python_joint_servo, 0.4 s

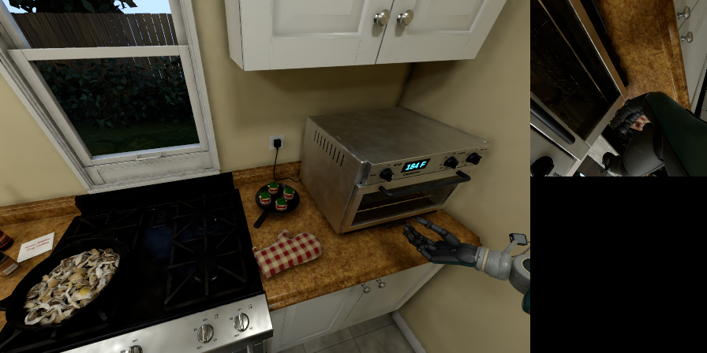R joints -27 43 53 84 112 -71 98, 392 -548 1144, 83 49 27, 30 2 -95, 36, tips 15 21 125, 24 73 125, 6 72 125, -10 40 66, -21 39 59. Torso joints 881. Base. Head -14 37. Camera 134 -28 1616, 77 -19 -61, -25 -97 0
arm.servo_j([-0.477, 0.749, 0.916, 1.464, 1.960, -1.246, 1.703])
arm.gripper.move(0.036)
arm.move_thumb(0.015, 0.021, 0.125)
arm.move_index(0.024, 0.073, 0.125)
arm.move_middle(0.006, 0.072, 0.125)
arm.move_ring(-0.010, 0.040, 0.066)
arm.move_little(-0.021, 0.039, 0.059)
torso.move(0.881)
base.move(0.000, 0.000, 0.000)
head.move(-0.248, 0.651)

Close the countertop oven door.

finish()
